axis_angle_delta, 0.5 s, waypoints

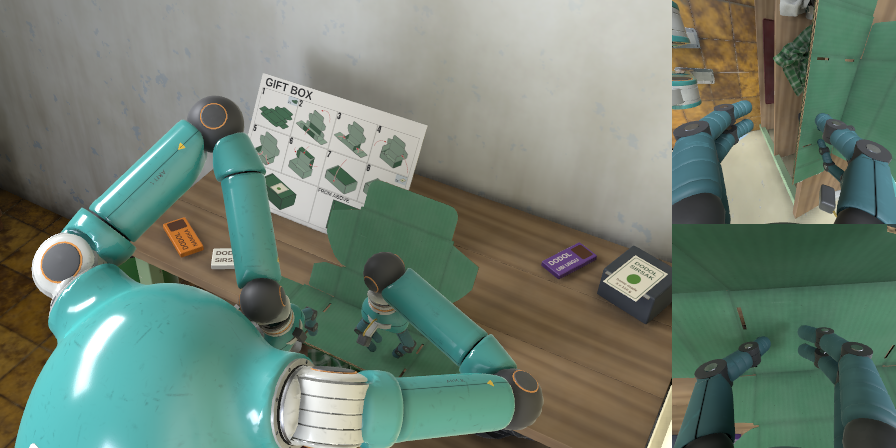R 446 -136 794, 17 4 -99, 0 100 4, 30, tips 0 -24 145, 12 23 147, -12 23 146. L 309 -32 854, 41 -1 -91, 91 0 41, 70, tips 0 44 145, 12 -43 146, -12 -43 146. Base. Camera -532 -622 2032, 65 40 -65, 52 -85 0

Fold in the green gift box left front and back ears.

right position: 2.0 -0.2 -0.1; gripper: 3.0; thumb: 0.0 -0.1 0.1; index: 0.0 0.0 0.1; middle: 0.0 0.0 0.0
left position: 0.9 1.1 -0.3; rotation: -0.19 0.54 0.82 11.0; gripper: 9.5; thumb: 0.0 1.6 0.0; index: 0.0 -1.6 0.0; middle: 0.0 -1.6 0.0
base: 0.0 0.0 0.0
